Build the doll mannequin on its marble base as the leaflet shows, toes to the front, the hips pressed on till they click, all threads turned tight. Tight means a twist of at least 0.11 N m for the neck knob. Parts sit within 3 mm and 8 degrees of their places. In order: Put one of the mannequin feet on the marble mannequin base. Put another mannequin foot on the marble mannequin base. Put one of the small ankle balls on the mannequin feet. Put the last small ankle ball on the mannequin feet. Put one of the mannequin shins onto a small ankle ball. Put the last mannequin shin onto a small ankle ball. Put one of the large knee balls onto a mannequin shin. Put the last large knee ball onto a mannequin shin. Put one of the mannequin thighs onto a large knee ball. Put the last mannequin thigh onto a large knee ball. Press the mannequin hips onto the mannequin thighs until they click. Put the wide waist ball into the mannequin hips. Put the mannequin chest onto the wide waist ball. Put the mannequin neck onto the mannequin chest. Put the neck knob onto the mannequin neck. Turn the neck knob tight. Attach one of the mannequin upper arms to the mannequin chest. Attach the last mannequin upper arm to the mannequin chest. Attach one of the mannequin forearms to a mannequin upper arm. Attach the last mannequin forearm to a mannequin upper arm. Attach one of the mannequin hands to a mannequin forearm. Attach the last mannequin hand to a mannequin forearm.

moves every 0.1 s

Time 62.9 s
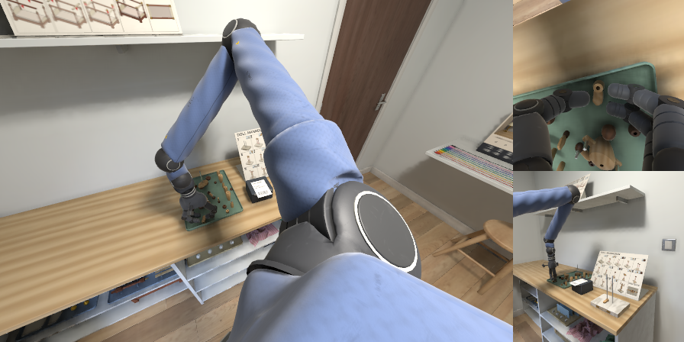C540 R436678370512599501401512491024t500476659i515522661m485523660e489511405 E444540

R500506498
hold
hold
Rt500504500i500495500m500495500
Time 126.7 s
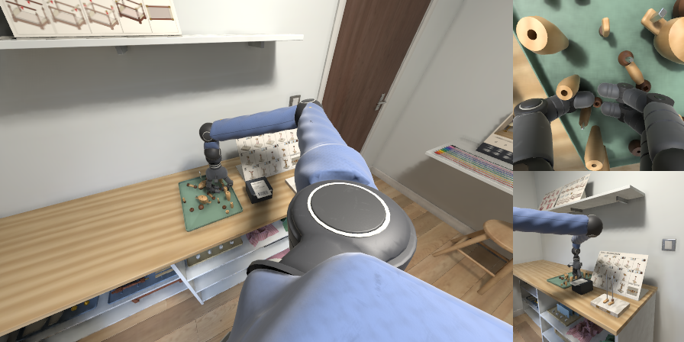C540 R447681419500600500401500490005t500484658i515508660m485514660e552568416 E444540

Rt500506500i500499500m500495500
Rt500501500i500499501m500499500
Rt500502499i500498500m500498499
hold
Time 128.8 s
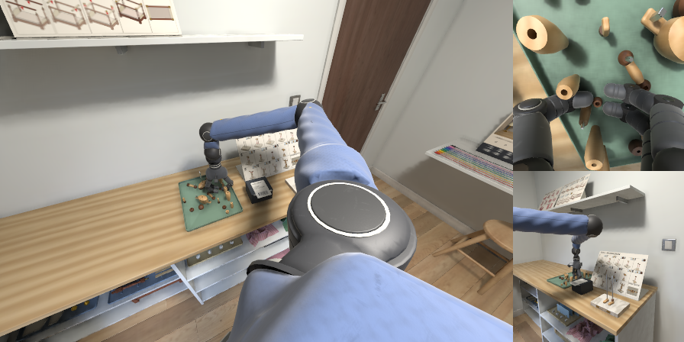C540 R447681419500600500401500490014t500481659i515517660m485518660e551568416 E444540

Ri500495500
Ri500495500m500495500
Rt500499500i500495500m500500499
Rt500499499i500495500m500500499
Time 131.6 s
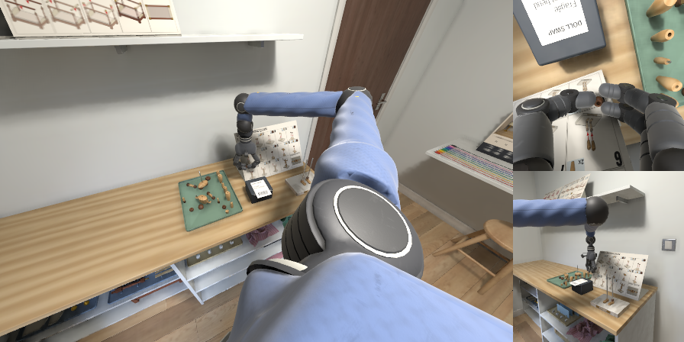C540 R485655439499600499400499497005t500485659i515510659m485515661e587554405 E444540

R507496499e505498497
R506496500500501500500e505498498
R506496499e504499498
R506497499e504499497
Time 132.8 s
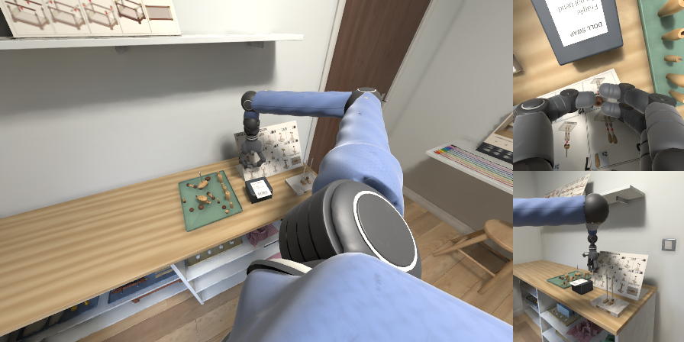C540 R493653440499600500400499499005t500485659i515510659m485515661e593555402 E444540

R505497499
hold
hold
hold
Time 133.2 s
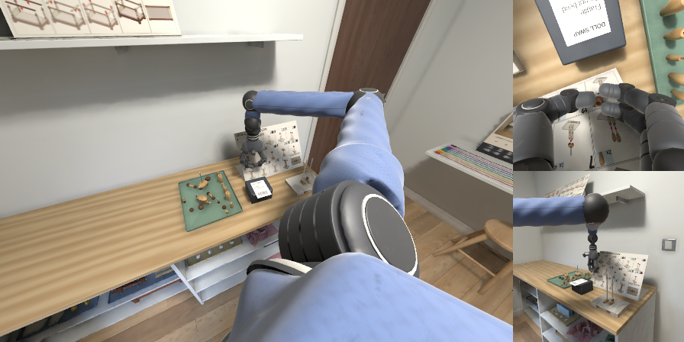C540 R494653440499600500400499499005t500485659i515510659m485515661e594555402 E444540

hold
Rt500502499m500496498
hold
hold
hold
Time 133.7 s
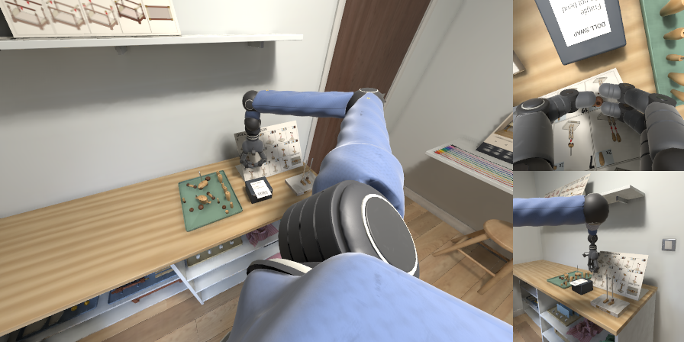C540 R494653440499600500400499499005t500485659i515510659m485514660e594555402 E444540

R500493499e499489500
R500484499e499476500
R500476498e499472500
R501474497e500474500
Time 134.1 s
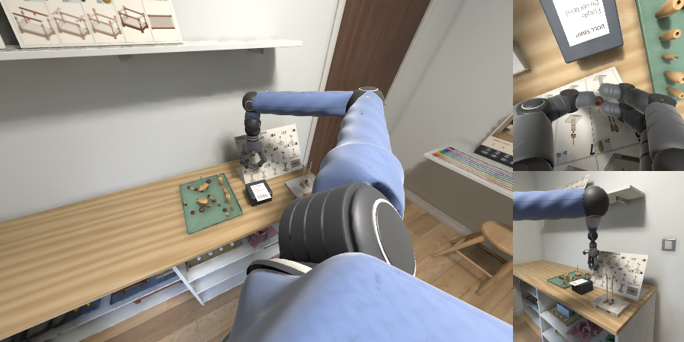C540 R494654440499600500400499499005t500485659i515510659m485514660e594553402 E444540

R501475498e500475500
R500478499e499478500
R500485499e498485500
hold
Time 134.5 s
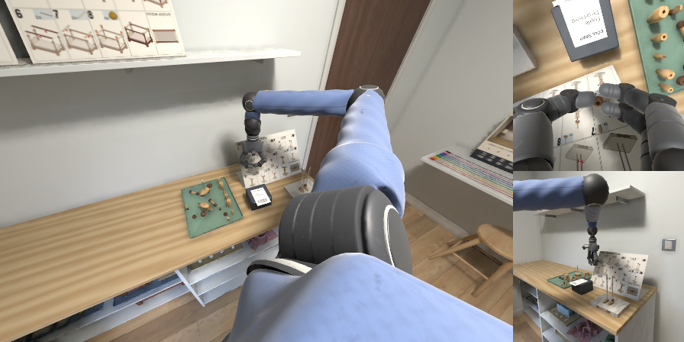C540 R494653440499600500400499499005t500485659i515510659m485514660e594552402 E444540

R501497498
hold
hold
hold
hold
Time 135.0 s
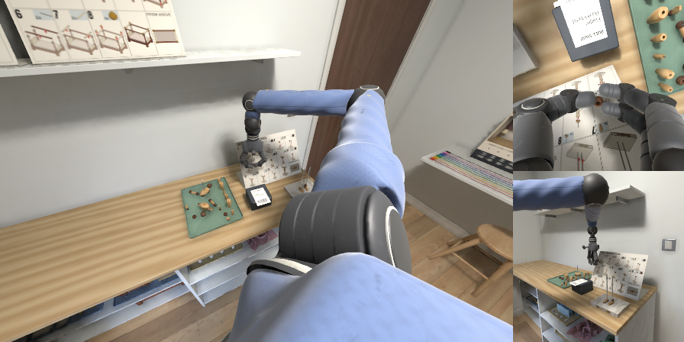C540 R494653440499600500400499499005t500485659i515510659m485514660e594552401 E444540

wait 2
R500499498
hold
R500500497
R500500496
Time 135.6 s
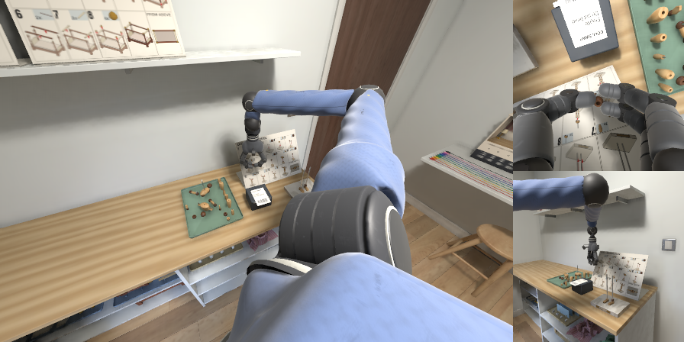C540 R494653440499600500400499499005t500485659i515510659m485514660e594552401 E444540

R500500496500501500500
R500500496
R500500496
R500501496
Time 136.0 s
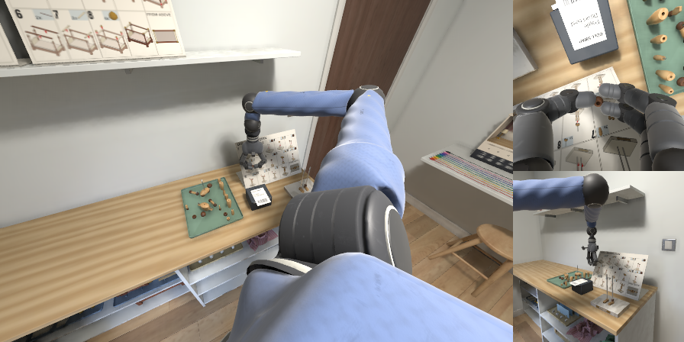C540 R494654439499600500400499500005t500485659i515510659m485514660e594552401 E444540

R500501495
R500501495
R500502495500501500500
R501502494
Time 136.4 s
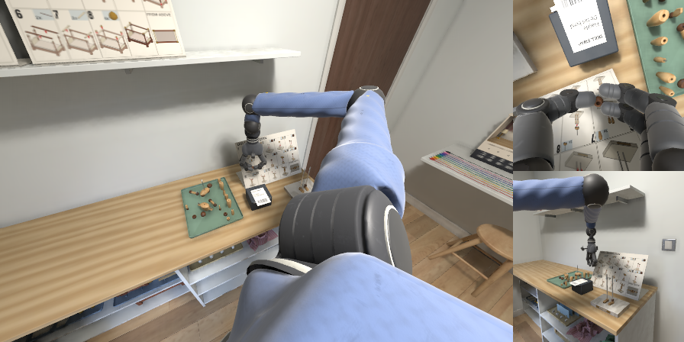C540 R494656437499600500400499501005t500485659i515510659m485514660e594553401 E444540

R501502494
R501502494500501501500
R501502494
R501502494500501500500
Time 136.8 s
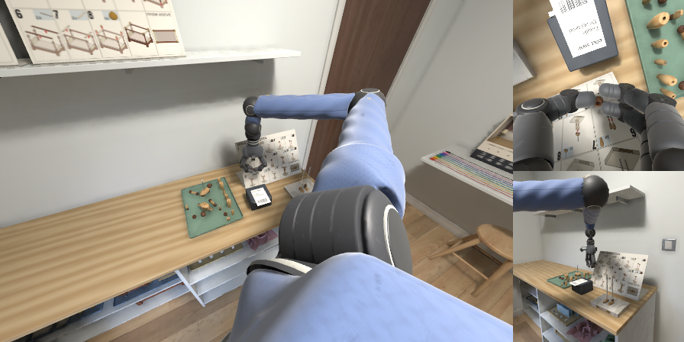C540 R494657435499600500400499502005t500485659i515510659m485514660e596555401 E444540

R501502494
R501502494500501500500
R502502494
R503502493500501500500
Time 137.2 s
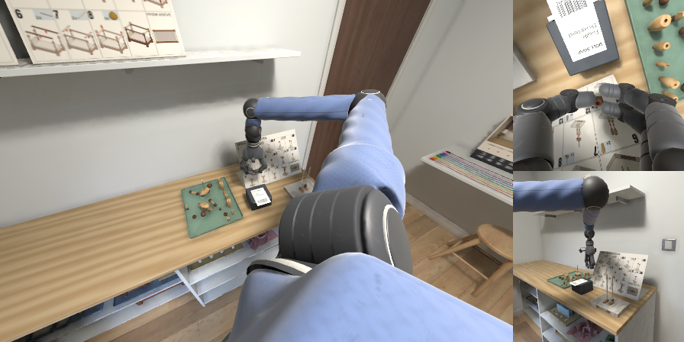C540 R495659433499600500400499503005t500485659i515510659m485514660e596556400 E444540

R503502493
R503502494500501500500
R503502494500502500500
R503502493500502500500
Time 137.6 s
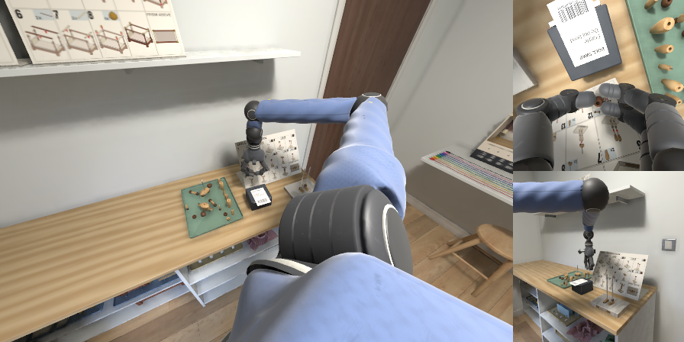C540 R496661431499600500400499506005t500485659i515510659m485514660e598558399 E444540

R504501493e504504498
R505501494500501500500e506504497
R506502494500502500500
R506502494500502500500
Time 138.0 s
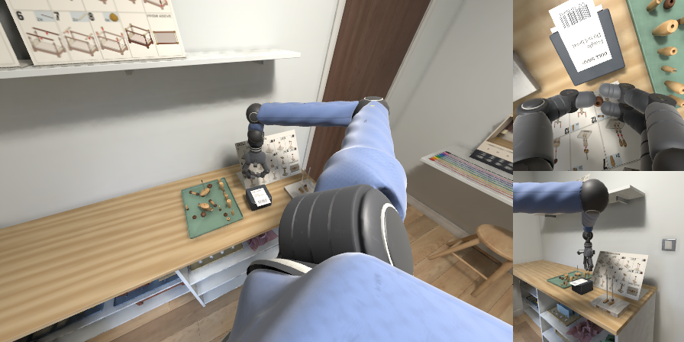C540 R498663429499600499400499508005t500485659i515510659m485514660e600561398 E444540

R505500494500502500500
R506499494500502500500e507503497
R507500495500502500500
R508500494500502500500
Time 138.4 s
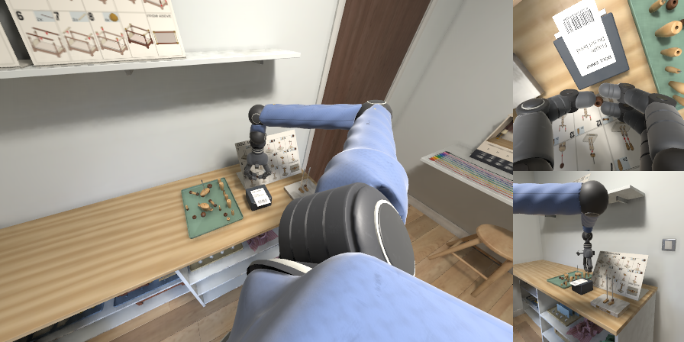C540 R500664427499600499401499511005t500485659i515510659m485514660e603563396 E444540

R508498495501502500500
R508498496501502500500
R508499495500502500500e507494497
R508498496500502499500
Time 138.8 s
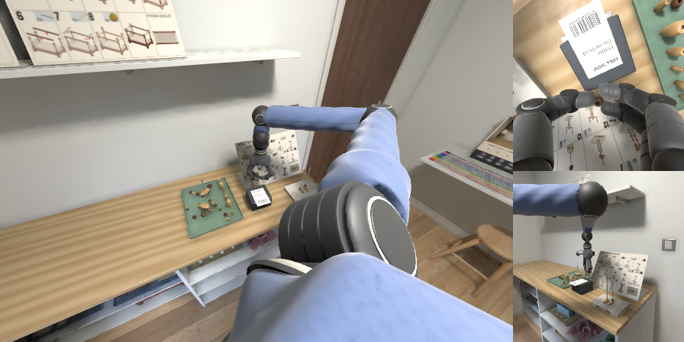C540 R504664426498600500401498514005t500485659i515510659m485514660e606565394 E444540

R509496495500503499500
R510495496500503500500
R510495497500502500500
R510496497500502500500
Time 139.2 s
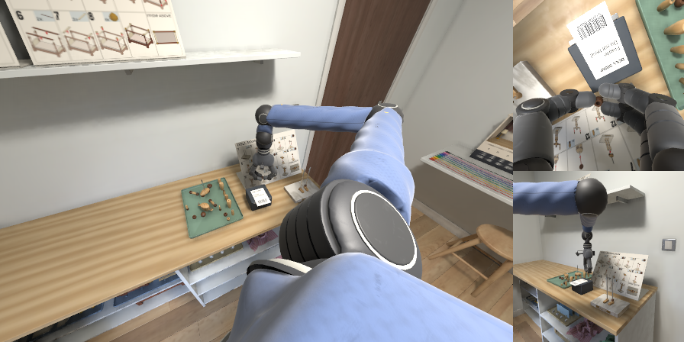C540 R508663425499600500402499517005t500485659i515510659m485514660e609564392 E444540

R510495497500502500500
R509494498500502500500
R509494498500502500500
R510493498500502500500
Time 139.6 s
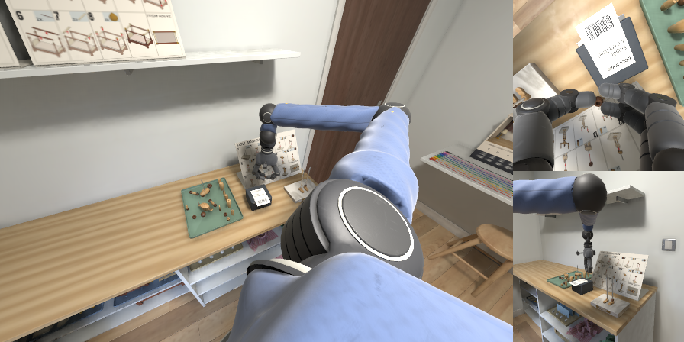C540 R512661424499600500402499520005t500485659i515510659m485514660e613563389 E444540

R510493498500502500500
R509492498500502500500
R509491499500502499500
R509491499
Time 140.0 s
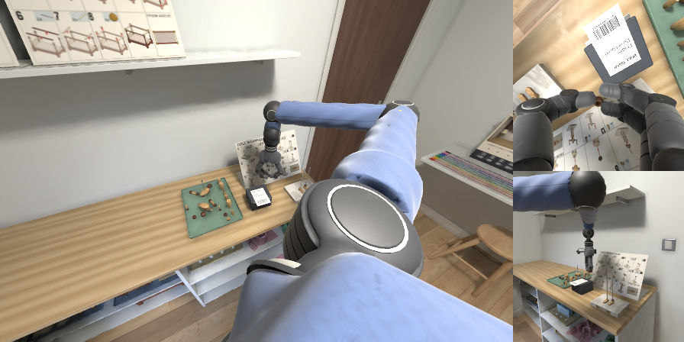C540 R516658424499600500403499523005t500485659i515510659m485514660e616560387 E444540

R508491499500501500500
R508491499500502500500
R509490500
R508490500500501500500
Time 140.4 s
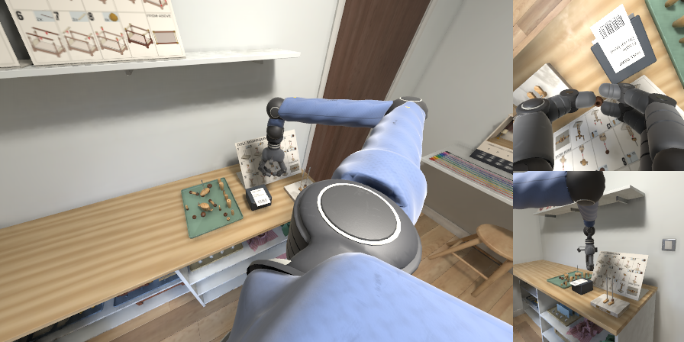C540 R520655425499600500403499525005t500485659i515510659m485514660e619556384 E444540

R507489500
R506489500500501500500e504470495
R506489500e499453497
R506485500500501500500e500452496
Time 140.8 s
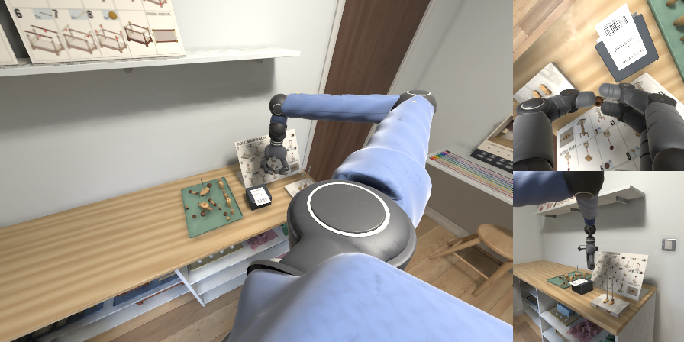C540 R522652425499600500404499527005t500485659i515510659m485514660e620550383 E444540

R506481500e500453495
R506482500e501459494
R506480501e501464494
R505480501e501466494
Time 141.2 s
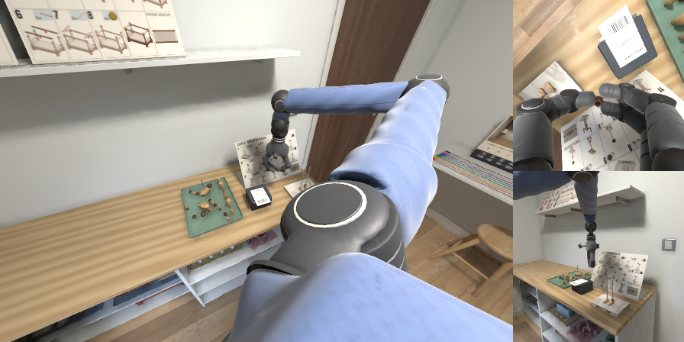C540 R524647426499600500404499527005t500485659i515510659m485514660e621539381 E444540

R503483500e499474496
R502487500e501482496
R502489500e500486497
R501489500e500486497
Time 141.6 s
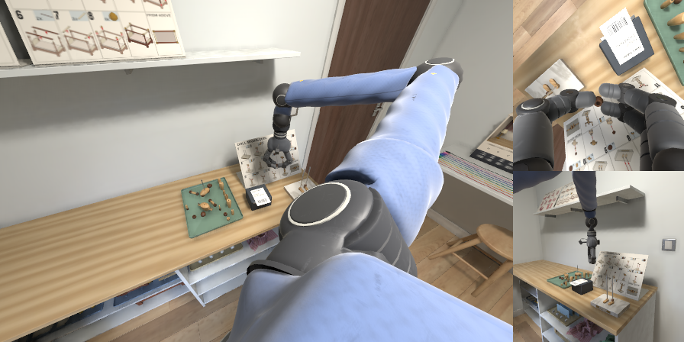C540 R525642426499600500404499527005t500485659i515510659m485514660e620530380 E444540

R500489500e500486497
R500489499e498486498
R500489499e498486498
R499490499500499500500e498486498
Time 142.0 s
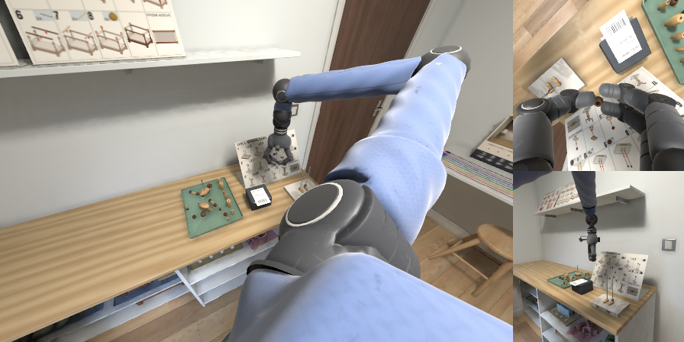C540 R525638427499600500404499527005t500485659i515510659m485514660e619524379 E444540

R498490499e498486498
R498490499e497485498
R498490499500499500500e496487499
R498491498e496488499
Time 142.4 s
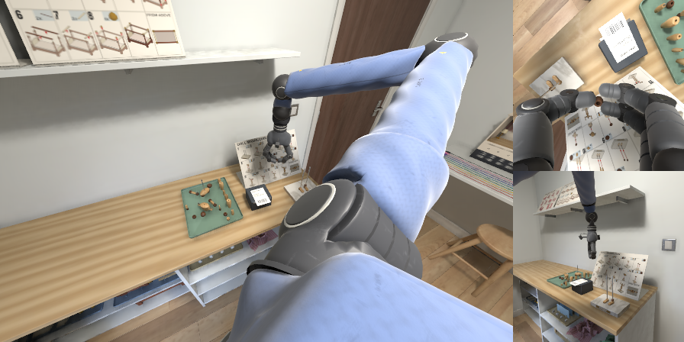C540 R525634427499600500403499526005t500485659i515510659m485514660e618518378 E444540

R497491498500499501500e495488499
R497491498e495489499
R497491499500499500500e495490500
R496492499e496490500
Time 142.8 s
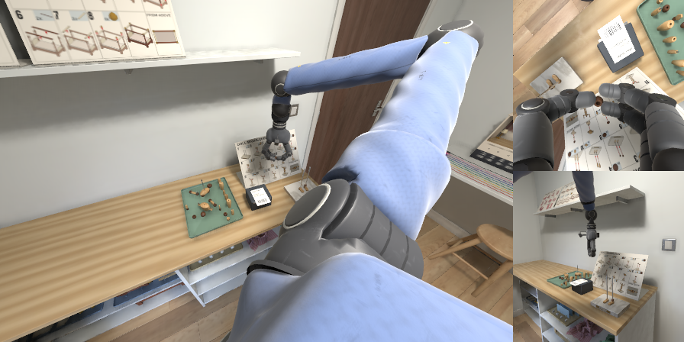C540 R523631427499600499403499524005t500485659i515510659m485514660e616512378 E444540

R496493498500499500500e495490500
R496493498501498500500e495490500
R496493498e496492500
R496493498500499501500e496493500
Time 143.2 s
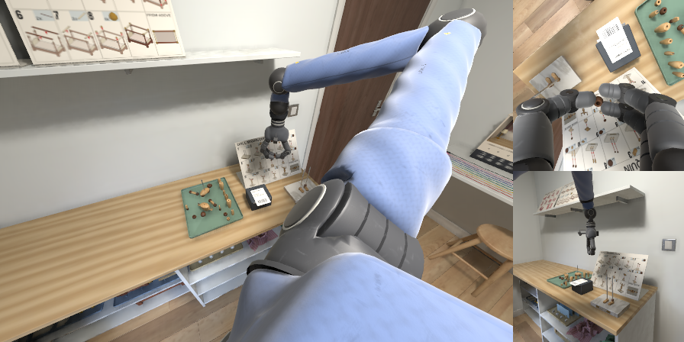C540 R521628427499600500403499522005t500485659i515510659m485514660e614508378 E444540

R496494498e495493500
R496494498500499500500e495493501
R496495498500499500500e495496502
R497495498500499500500e496495501
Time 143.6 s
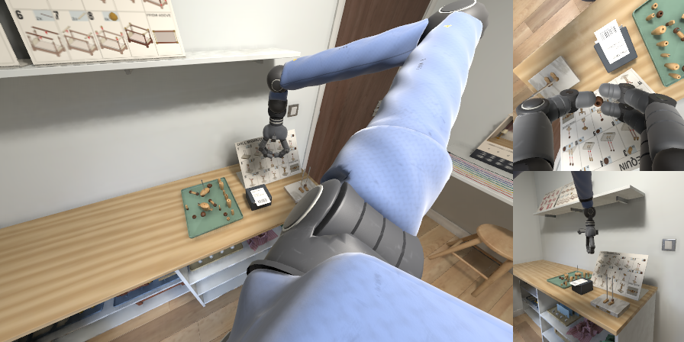C540 R519627427499600500402499521005t500485659i515510659m485514660e611504378 E444540

R497495497e497496500
R497495497500499501500e497497500
R497496498e497497501
R498497498e496499502
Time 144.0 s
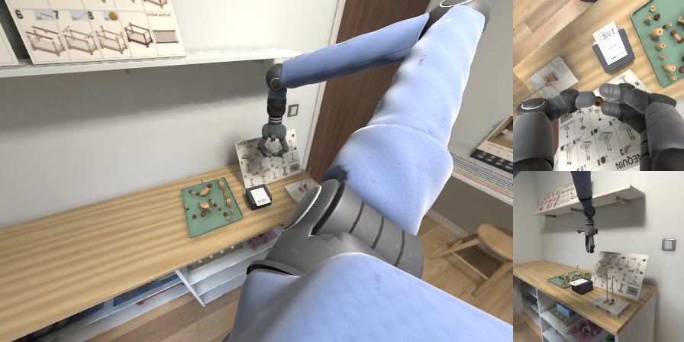C540 R518625426498600500402498520005t500485659i515510659m485514660e610502377 E444540

R498497498500499500500e497500502
R498497498e498500501
Re498499501
hold
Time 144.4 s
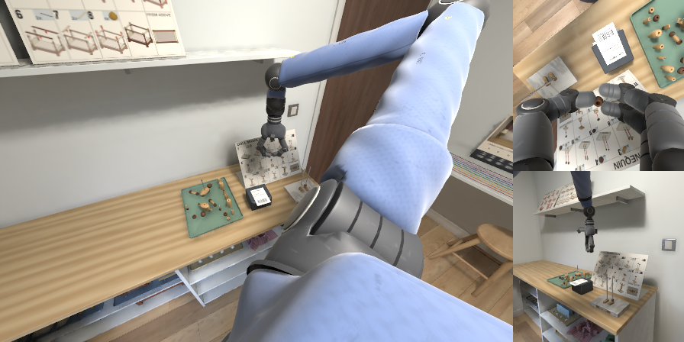C540 R517625426498600499402498519005t500485659i515510659m485514660e609500377 E444540

hold
R500498498
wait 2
R500500499
R500507499e500511501
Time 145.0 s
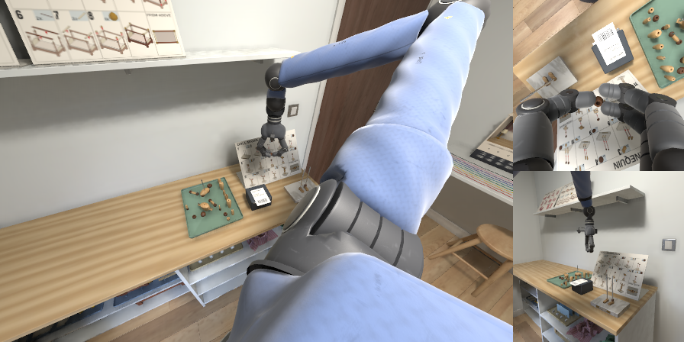C540 R517625426498600499402498519005t500485659i515510659m485514660e609501378 E444540

R500516498e500520501
R500521498e500525502
R500522499e500524502
R500522499e499523502
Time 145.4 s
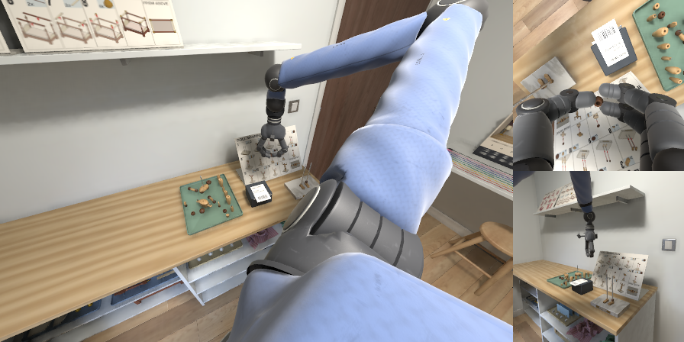C540 R517626426498600499402498519005t500485659i515510659m485514660e609501378 E444540

R500517498e500521500
R500508498e501516499
hold
hold
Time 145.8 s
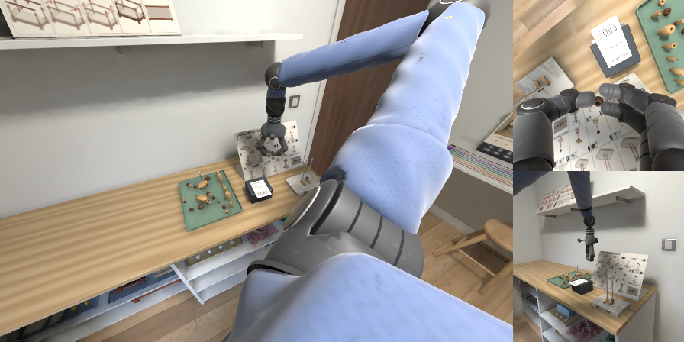C540 R517624426498600499402498519005t500485659i515510659m485514660e609500377 E444540

hold
hold
hold
R510500499501494500500
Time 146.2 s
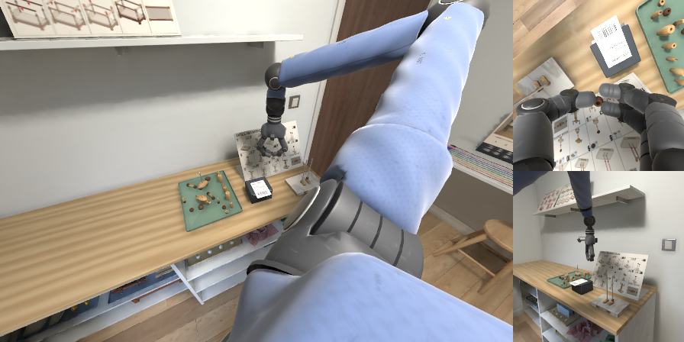C540 R517625426498600499402498519005t500485659i515510659m485514660e609501378 E444540

R521501500501486500500
R530502501500477500500
R534503502500468499500
R534503502501464499500
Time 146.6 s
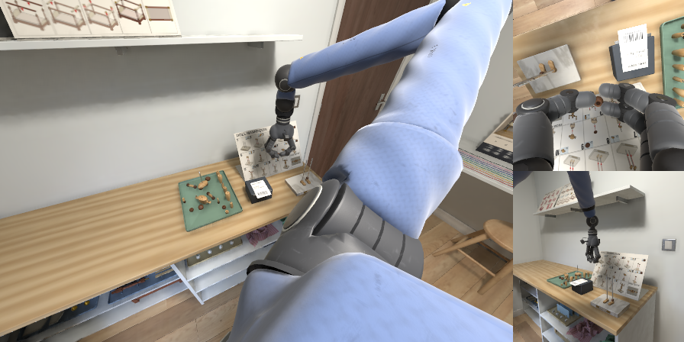C540 R529626427499600499401499484005t500485659i515510659m485514660e612494371 E444540

R533503502501462500500
R532503502501461500500
R532503501501461500500
R532502501501461500500
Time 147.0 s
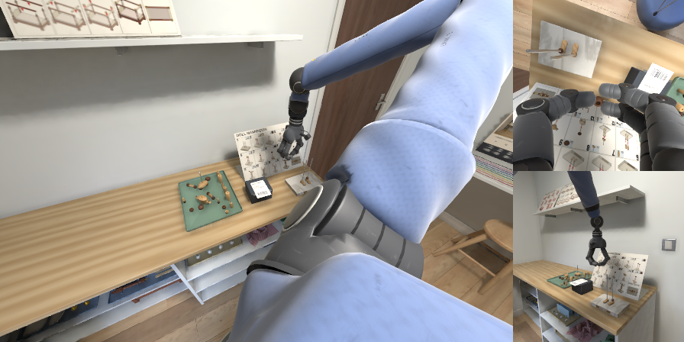C540 R543629429499600500427499432005t500485659i515510659m485514660e614486363 E444540

R532502501501461500500
R534503502501463500500
R535503502501466500500
R530502501500473500500
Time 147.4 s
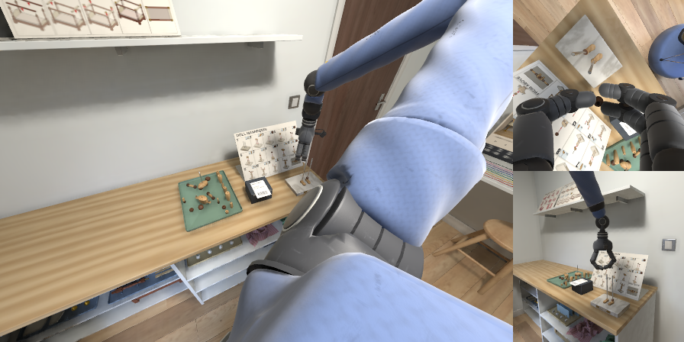C540 R558631430498600499475499403005t500485659i515510659m485514660e614479357 E444540

R523501500500482500500
R513500500501492500500
hold
hold
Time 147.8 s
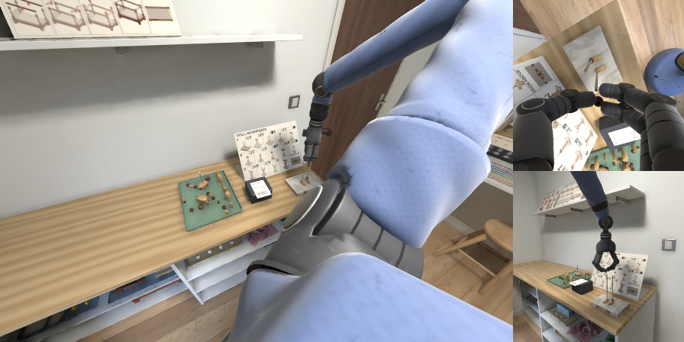C540 R564631431498600499492499400005t500485659i515510659m485514660e614477355 E444540

R500499499
R500499499
hold
R502500500
R506503501500500499500
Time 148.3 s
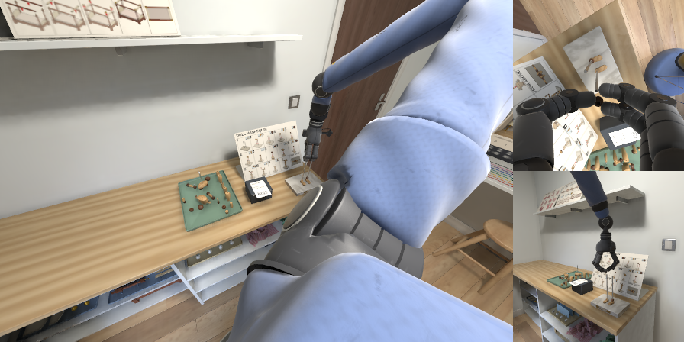C540 R565632431498600500491499400005t500485659i515510659m485514660e614478356 E444540

R507506501
R504506500
R501504499
R499503498
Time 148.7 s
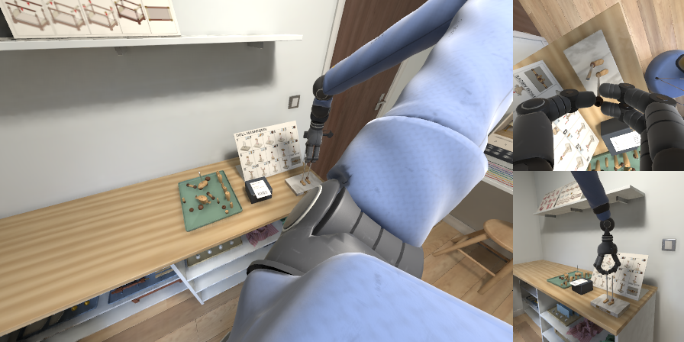C540 R567635432499600499491499400005t500485659i515510659m485514660e614479357 E444540

R499502498
R500502499
R500501499
R500501499
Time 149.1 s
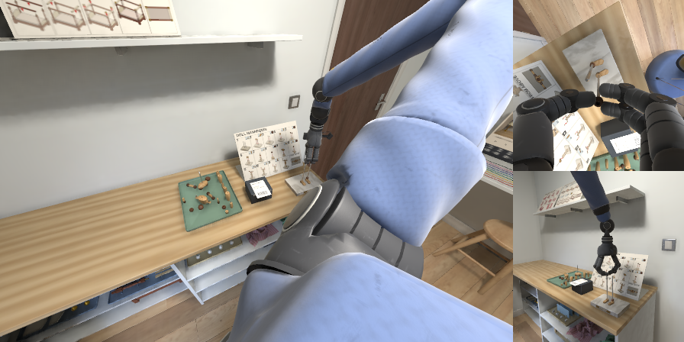C540 R567636432499600499491499400005t500485659i515510659m485514660e614480358 E444540

R500501499
hold
hold
hold
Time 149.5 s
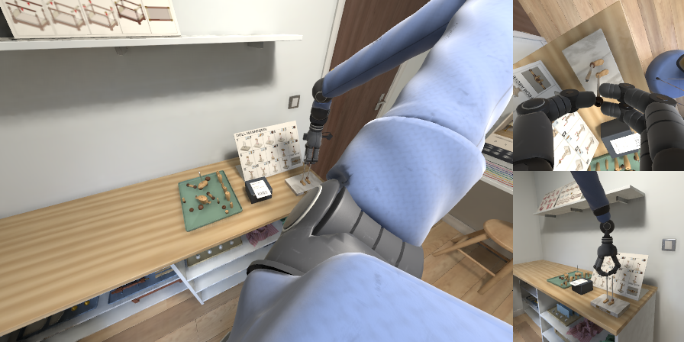C540 R567637432499600499491499400004t500485659i515510659m485514660e614480358 E444540

R500501499501500500500t500503499i500499499m500495497
R499505499502500500500i500498499
R499508499501500498500t500504499m500494497
R500509498500500495500t500503499
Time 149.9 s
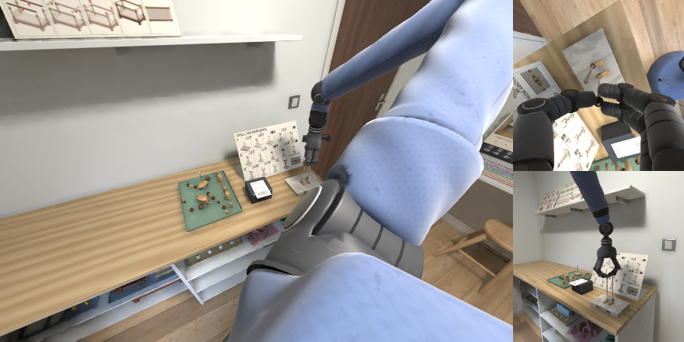C540 R566640432501600501491501400003t500485659i515508658m485514660e613481360 E444540

R499511499499500491500
R498514499499500487500
R498515499499500484500e478523538
R498515499499500482500e476529541
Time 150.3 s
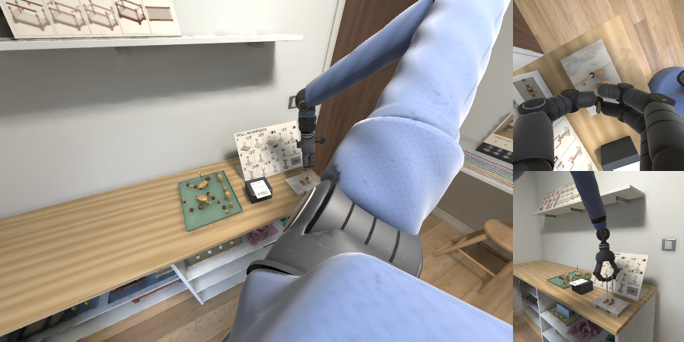C540 R567646432521598499491501400003t500486659i515508658m485514660e606486371 E444540

R498515499499500482500
R498514499498500483500
R498512499498500484500
R498512499499500485500
